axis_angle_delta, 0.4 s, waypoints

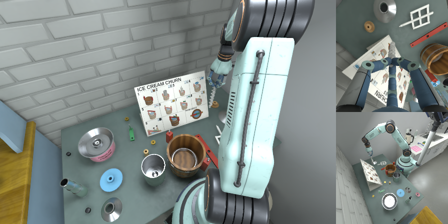R 351 -411 303, 0 -1 -100, -24 97 -1, 3, tips 0 -9 146, 6 3 145, -10 7 147. Base. Camera 29 162 804, 50 -40 -77, -62 -79 0

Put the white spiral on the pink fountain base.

position: 3.0 15.1 1.2; rotation: 0.03 0.04 1.00 14.6; gripper: 0.5; thumb: 0.0 1.5 -0.9; index: -1.8 -0.9 -1.3; middle: 2.1 -1.3 -1.4
base: 0.0 0.0 0.0
